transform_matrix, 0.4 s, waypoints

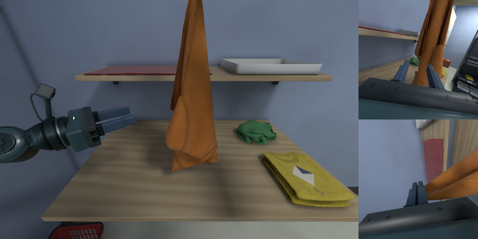R 500 -45 1335, 94 13 -31, -30 -4 -95, 3. L 438 130 1066, 55 -84 3, -84 -55 -3, 45. Base. Head 0 28. Camera 121 0 1221, 88 0 -47, 0 -100 0
right matrix: 0.136 -0.304 0.943 0.500 -0.991 -0.042 0.130 -0.045 0.000 -0.952 -0.307 1.335; gripper: 0.003
left matrix: -0.044 -0.836 0.547 0.438 0.004 -0.548 -0.837 0.130 0.999 -0.035 0.027 1.066; gripper: 0.045
base: 0.000 0.000 0.000
head: -0.002 0.487

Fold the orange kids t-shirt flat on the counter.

right matrix: 0.057 -0.324 0.944 0.502 -0.998 -0.020 0.054 -0.045 0.002 -0.946 -0.325 1.335
left matrix: -0.034 -0.807 0.589 0.434 0.050 -0.590 -0.806 0.124 0.998 0.002 0.061 1.069
head: -0.002 0.490
